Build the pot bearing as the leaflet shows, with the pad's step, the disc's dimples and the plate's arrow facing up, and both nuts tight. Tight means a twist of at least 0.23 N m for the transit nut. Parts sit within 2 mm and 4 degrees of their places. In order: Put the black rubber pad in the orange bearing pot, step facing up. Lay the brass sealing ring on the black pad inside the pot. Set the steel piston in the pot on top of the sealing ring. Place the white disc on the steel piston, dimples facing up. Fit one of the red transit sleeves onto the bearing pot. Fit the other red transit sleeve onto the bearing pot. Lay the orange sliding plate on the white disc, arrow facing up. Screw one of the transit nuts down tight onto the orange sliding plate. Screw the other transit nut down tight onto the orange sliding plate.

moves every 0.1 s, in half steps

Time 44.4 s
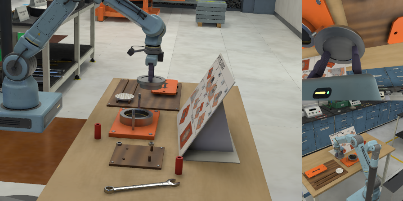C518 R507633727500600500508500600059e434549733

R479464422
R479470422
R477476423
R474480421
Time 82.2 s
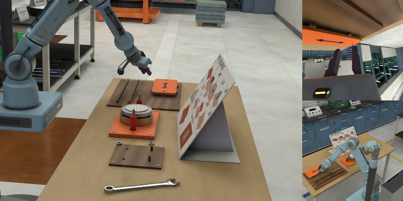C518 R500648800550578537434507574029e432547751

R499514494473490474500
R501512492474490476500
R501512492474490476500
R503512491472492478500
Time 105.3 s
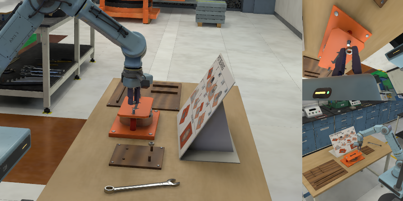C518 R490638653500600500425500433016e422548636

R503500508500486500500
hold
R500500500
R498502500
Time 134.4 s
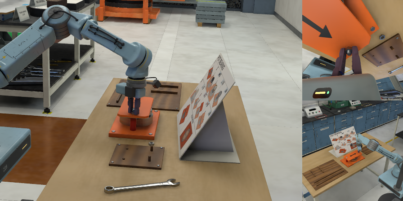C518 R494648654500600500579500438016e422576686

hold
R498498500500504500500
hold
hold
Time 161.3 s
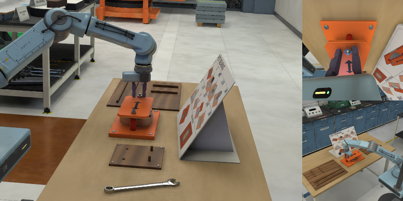C518 R499647703500600500599500513027e421578689

R494502511500390502500e508480476
R493500507500392502500
R491500506498390500500
R489500504498390500500
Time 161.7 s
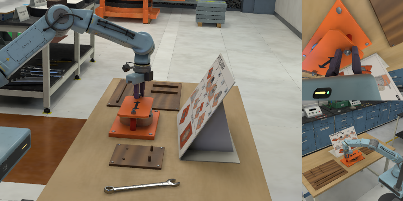C518 R498647705500600500546500589027e423573684

R488500502500392500500
R490500500500390500500
R489498498498390500500
R489500496498390502500
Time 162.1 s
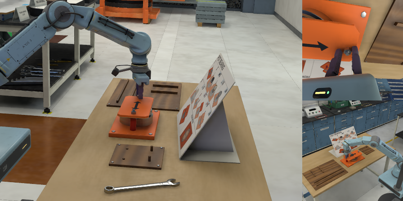C518 R495647705500600500465500594027e424568677

R491500493500390502500e507484470
R492500489500390500500
R494500491500390500500
R496500489500388500500
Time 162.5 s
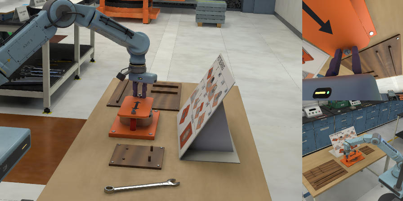C518 R493647703500600500407500536027e427565670

R500502486500388500500
R502498487500390500500
R504500487500390500500
R505500491500392500500e516500473
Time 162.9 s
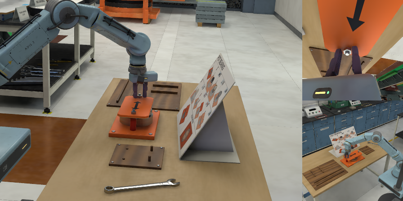C518 R494647701500600500412500453027e431564661

R507500493500396500500
R510502496500414500500
R508502501500446500500
R503500504500474500500
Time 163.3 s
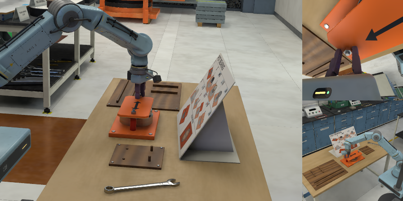C518 R495647700500600500455500411027e434565657

R502500502
hold
hold
R498500502500506500473
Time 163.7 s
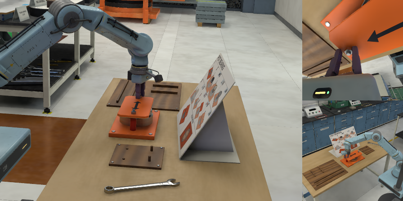C518 R495647700500600500459500409027e434565657

R498500502500518500500
R496500503500554500500
R495500505500590500500
R495498505500604500500
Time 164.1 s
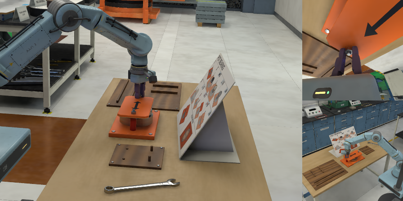C518 R495647701501600500427500432016e432565660

R495498507500608500500
R497498507500610500500
R497498509500612500500e480504538
R499498508500612500500e480506540
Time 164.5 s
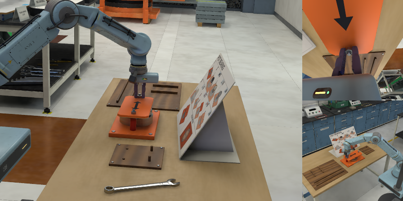C518 R494647702500600500400500509016e429565667

R501498508500612500500e484508535
R503498508500612500500e486510535
R505498507500612498500e486512535
R505498505500612498500e485514533
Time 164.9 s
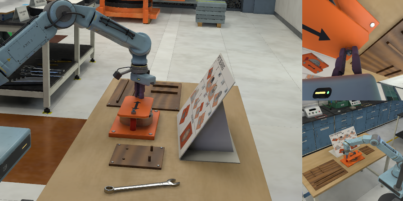C518 R495647704500600500442500582016e425567675

R507498503500612498500
R507498503500614498500
R506498501500612498500
R506498499500612498500
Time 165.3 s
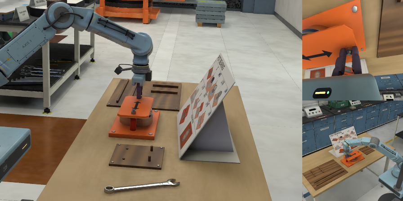C518 R496647704500600500513500599016e423571681

R506498497500612498500e488522535
R505498495500614498500
R503498495500614498500
R501498494500612500500
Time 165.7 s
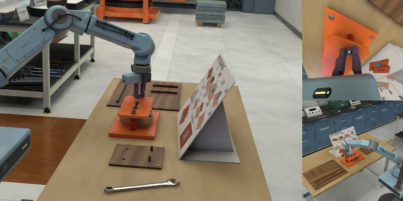C518 R498647703500600500584500554016e421576688

R499498494502612500500
R497498492502614498500e485526533
R495498493502614498500e484530535
R493498493500614498500
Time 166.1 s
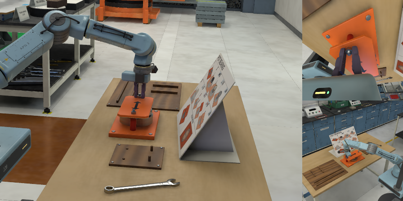C518 R498647701500600500592501462016e419582694

R491498495500610498500
R491498497500576498500
hold
R496498501500504500500
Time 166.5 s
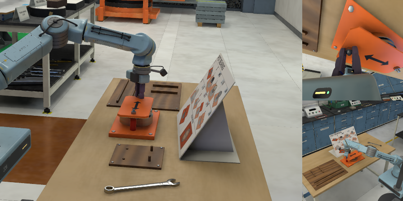C518 R498647700500600500558500419016e417586698

hold
R496498501500500500511
R498498500500496500500
R500498498500488500500
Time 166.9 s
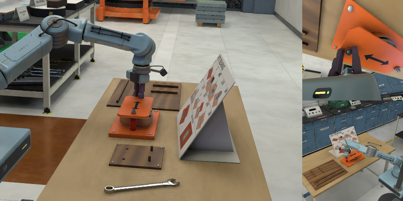C518 R498647700500600500558500419027e417586698

R502500502500454502500
R507500503498414502500
R507500507498392502500
R506500509500388500500
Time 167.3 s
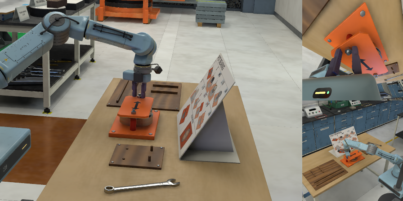C518 R499647701500600500588500452027e419582694

R502500512500388500500e510478476
R500500512498388502500e510482478
R498502511498392502500e510480476
R495502509500390502500e508478474
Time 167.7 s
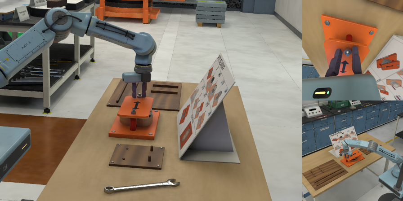C518 R499647704500600500590500544027e422577688

R491500508500390500500
R491500506498390500500
R489498504498388500500
R490500502500390502500
